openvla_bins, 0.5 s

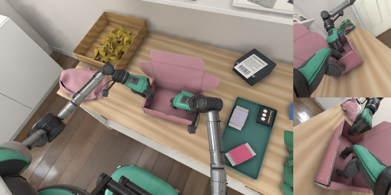R 162 51 801, 24 30 92, -85 -41 35, 43, tips 14 18 124, 23 77 125, 6 76 125, -10 41 65, -21 39 58. L 6 -2 826, 45 48 75, -82 -11 56, 3, tips 16 -41 122, 24 -59 125, 8 -59 125, -11 -43 56, -22 -42 51. Base. Camera 776, -19 -44 -88

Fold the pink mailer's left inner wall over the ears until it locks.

128 128 128 128 128 128 117 128 128 128 128 128 128 128 128 128 128 128 128 128 128 128 130 134 131 143 89 144 0 128 129 128 128 128 128 128 129 127 128 128 128 128 128 128 128 128 128
